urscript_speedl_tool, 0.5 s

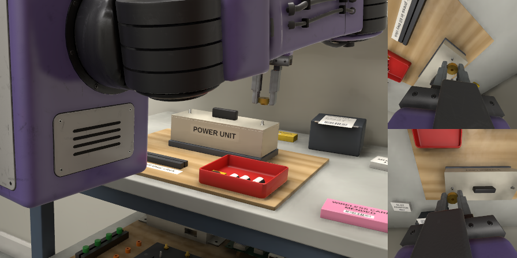R 158 147 940, 0 100 0, -94 0 35, 25. L 0 147 1035, 0 100 0, 5 0 100, 27. Base. Camera 288, 1 23 97, 100 -5 0

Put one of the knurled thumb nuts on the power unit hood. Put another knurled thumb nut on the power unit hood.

speedl(in_tool([0.000, 0.001, 0.022, 0.00, 0.00, 0.00]), a=5) # right
rq_move(197) # right
speedl(in_tool([0.001, 0.000, 0.024, 0.00, 0.00, 0.00]), a=5) # left
rq_move(197) # left
set_base([0.000, 0.000, 0.000])
